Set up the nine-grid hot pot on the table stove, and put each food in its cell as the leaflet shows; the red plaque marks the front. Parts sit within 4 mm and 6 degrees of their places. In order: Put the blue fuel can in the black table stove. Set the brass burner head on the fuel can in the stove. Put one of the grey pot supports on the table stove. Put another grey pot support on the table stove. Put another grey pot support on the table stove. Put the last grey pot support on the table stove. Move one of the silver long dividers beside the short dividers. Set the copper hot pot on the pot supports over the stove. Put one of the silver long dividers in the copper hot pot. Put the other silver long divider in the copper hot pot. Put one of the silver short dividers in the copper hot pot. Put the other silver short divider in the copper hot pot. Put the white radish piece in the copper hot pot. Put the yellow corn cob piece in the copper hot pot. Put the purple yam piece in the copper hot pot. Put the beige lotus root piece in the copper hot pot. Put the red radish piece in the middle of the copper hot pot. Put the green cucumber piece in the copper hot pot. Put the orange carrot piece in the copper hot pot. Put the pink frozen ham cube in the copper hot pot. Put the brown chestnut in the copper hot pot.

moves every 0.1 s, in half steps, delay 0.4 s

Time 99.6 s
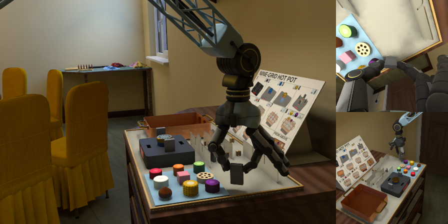C513 R539580460500600500591500458028t500470675i530614665m500522677r470614665e453443423

R418472585502536501500i500492505r500492505e472438558
R420474586502534501500e472442561
R421476584501534503500e471446562
R421476584499536502500e470450564
R421476584500536500500e467452565
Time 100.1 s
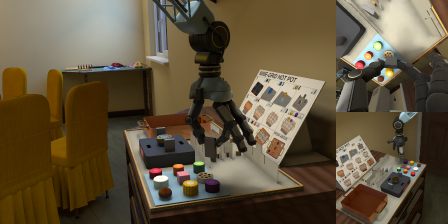C513 R523570478501600499576499436028t500470675i530604672m500522677r470604672e445425435

R419476583500536500500e466454563
R421478584502536501500
R421482584501536503500
R422500583501534503500
R423520581499532502500e486490572
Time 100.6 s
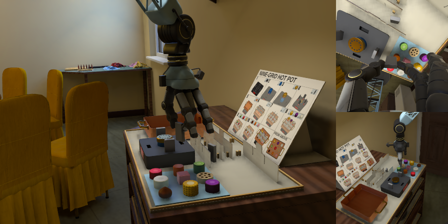C513 R502564499501600500552499415028t500470675i530599675m500522677r470599675e437412452

R443544561500524500500
R468560534500514500500
R488558511
R496542502
R500522500
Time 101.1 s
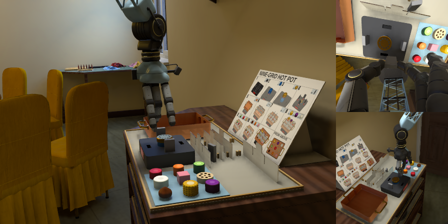C513 R481566522500600500523499403028t500470675i530599675m500522677r470599675e431407470

hold
hold
hold
hold
hold
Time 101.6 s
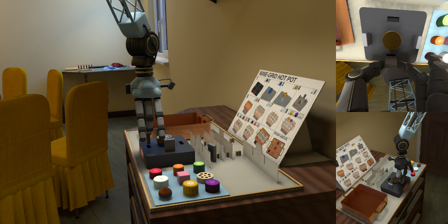C513 R480576523500600500520500402028t500470675i530599675m500522677r470599675e436411475

R500508500501502498500
R500514500502502497500
R500520500
R500520500501500498500
R500522500
R500520500
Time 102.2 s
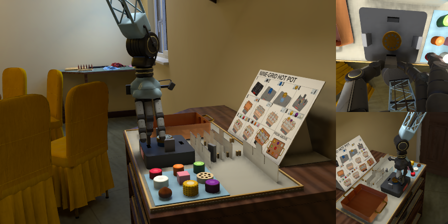C513 R480577523501600500520500402028t500470675i530599675m500522677r470599675e436412476

R500512500
R500504500e506504499
Re502502497
hold
hold
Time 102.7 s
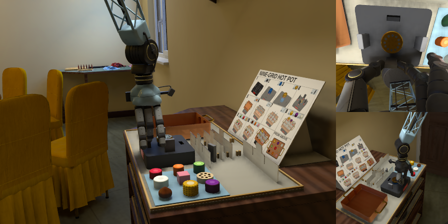C513 R480582523502600501520501402028t500470675i530599675m500522677r470599675e438415478

hold
Rt500510497m500484495
Rt500503499m500495498
Rt500499500m500500499
R500500500m500501500
Rt500499500
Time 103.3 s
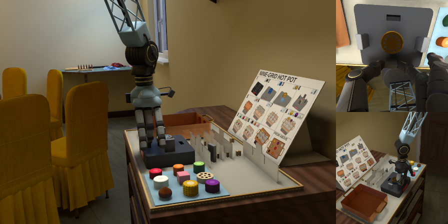C513 R480583523502600501520501402028t500470675i530599675m500522678r470599675e439415478

Rt500499500
Rt500497500m500502500
Rt500492500i500508495m500509500r500508495
Rt500492500i500515491m500512500r500515491
Rt500495500i500515490m500509500r500515490
Rt500500501i500513490m500502500r500513490
R500486500t500501500i500510492m500501500r500510492
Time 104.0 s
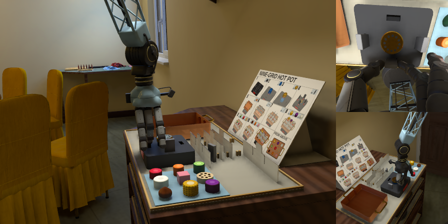C513 R480583523502600501520501402038t500466676i530601674m500527678r470601674e439415478

R500468500i500509493r500509493
R506456499499488497500t500501500i500506495r500506495
R512456496499474497500
R523466494499458497500e500494457
R529478493499448497500i500504497r500503497e510506452
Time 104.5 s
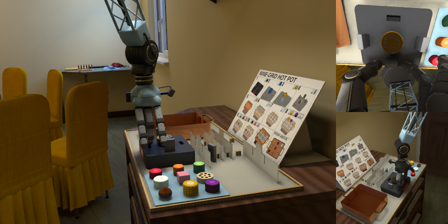C513 R480580524502600501520501402050t500462676i530622660m500535678r470622660e437413477

R533488490499442497500r500505496e516512453
R530492494501440496500i500503498e517514456
R532496492501440496500r500502498e520516455
R534496491501440496500e518520454
R534498491501440496500e519522450
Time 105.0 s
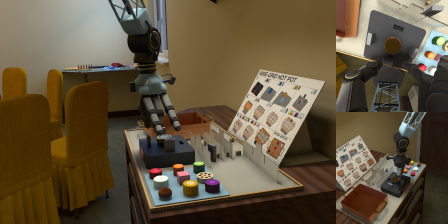C513 R486572522504600501554499416049t500463676i530624658m500535678r470622659e437411468

R532498492503440495500e521526447
R532498492503442495500e520528444
R532500492502442497500
R532502492504440498500
R533502493505440496500
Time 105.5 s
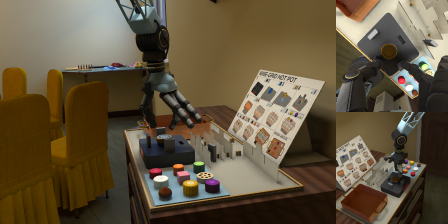C513 R494571520507600505590496456049t500463676i530624658m500535678r470625657e442417455

R533502490505442496500
R533502493504442498500e526552435
R533502493506440499500
R534504491506440499500
R533502490506440499500
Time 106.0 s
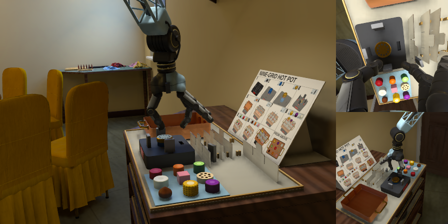C513 R503571518505599512599494513049t500463676i530624658m500535678r470625657e447426441

R533502493506440499500e522564455
R534504491504442501500e524568460
R533504493504442501500e524570470
R533504493504442501500e521564478
R533504493504440501500e523566487
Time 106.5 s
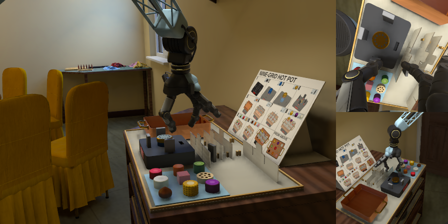C513 R511572517499599517582492557049t500463676i530623658m500535678r470625657e454442427

R535504494504440501500e524562497
R535504494503440502500e523560505
R534504496503442502500e523554515
R532506495503442502500e523550523
R533508493503440502500e524546530
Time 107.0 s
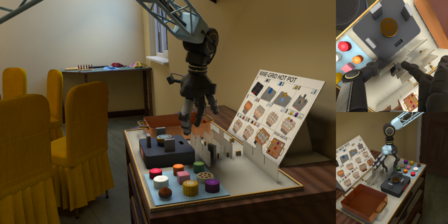C513 R519573514488598517542489590049t500463676i530623658m500535678r470624657e460459421

R533508493502440504500e523550534
R533508498501442503500e521544540
R531510496501446503500e521538545
R525512498501456503500e516528541
R517516497499470502500e512522532
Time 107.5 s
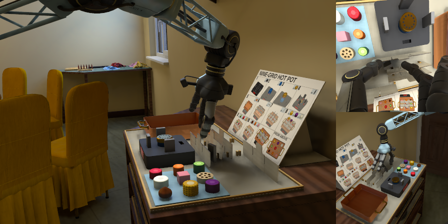C513 R528574513477597510485486598049t500463676i530623658m500535678r470625657e465473427

R508512498498484499500e506512516
R503504499498494499500
hold
R500500500
hold
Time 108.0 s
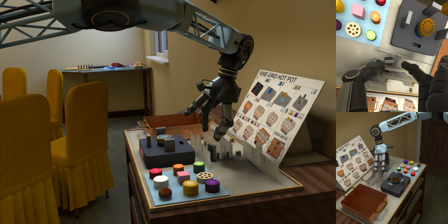C513 R533577512473596503458485590049t500463676i530623658m500535678r470624657e469480435

hold
R500516500
R500534500
R501546503
R502544501
R500540500
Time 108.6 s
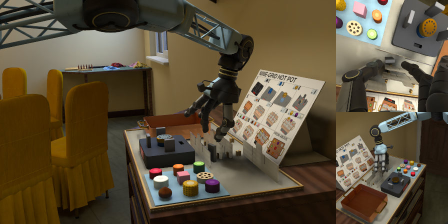C513 R533578512473596503458486590049t500463676i530623658m500535678r470625657e469480436

R498534499e501524496
R500520500
hold
hold
hold
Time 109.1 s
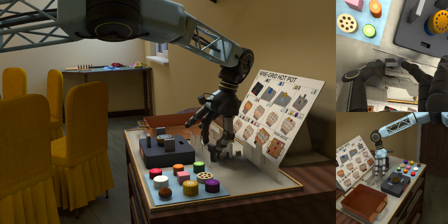C513 R533589512473596503458486590049t500463676i530623658m500535678r470624657e470486437

R498498499500502500500t500504500m500497500
R497498498t500507500m500493500
Rt500510500m500490500
Rt500511500m500489500
Rt500502499i500501499m500497499
Rt500506498i500499501m500491497r500496503
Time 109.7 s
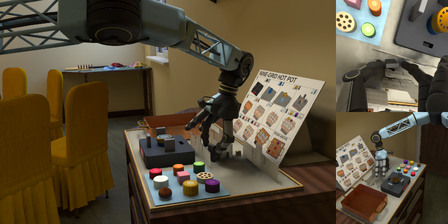C513 R533590512473596503459486590044t500466676i530623658m500533678r470624657e470487436

R500498500t500511496i500495504m500483494r500493506
R500482500t500514495i500492507m500479492r500492506
R500466500i500492506m500480493r500492506
R500452500t500515495i500492506m500480493r500492506
R500446500i500492506r500492505
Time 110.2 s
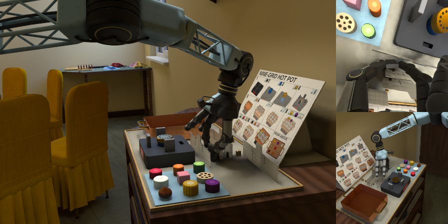C513 R533590512473596503459486590029t500472675i530621660m500525677r470621660e470487436

R500440500i500492505r500492505e493468493
R496438502500502500500r500492505e492470490
R482432512500506500500r500492505
R464430526500512500500i500495503r500492505
R441450543500518500500i500494503r500493504
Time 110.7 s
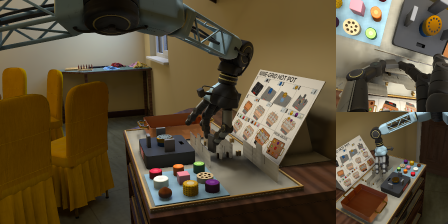C513 R533578512473596503459486590028t500473675i530609670m500525677r470608669e469480435

R423484552502524501500e489468483
R418514556501526503500e493486486
R422524554501524503500i500496502e496492492
R438532543502518501500
R460536529502512501500
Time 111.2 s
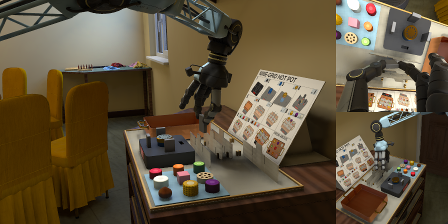C513 R522566520475597506470486594028t500473675i530600674m500525677r470598675e466469432

R481534514
R494528506
R499516502500502500500
hold
hold
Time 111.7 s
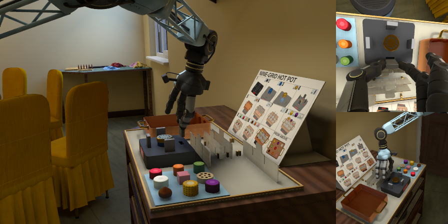C513 R508575529475596510484486598028t500473675i530596676m500525677r470597676e466468432

hold
hold
R498506499499500497500
R498514499
R498520499
R500520500e504516501
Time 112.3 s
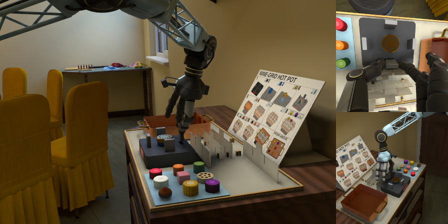C513 R508576529475596510485486598028t500473675i530596676m500525677r470597676e466469432

R500522500e504518501
R500522500e504516501
R500514500e502506501
R500504500e500500500
hold
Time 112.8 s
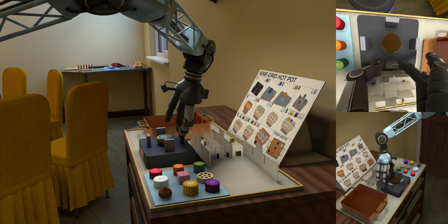C513 R508581529476597510485486598028t500473675i530596676m500525677r470597676e467472432

hold
Rt500513496i500499500m500486496
Rt500500501i500503498m500496500r500503498
Rt500465506i500511493m500526505r500510493
Rt500428494i500512492m500569495r500514490
Rt500418482i500516489m500577488r500518487
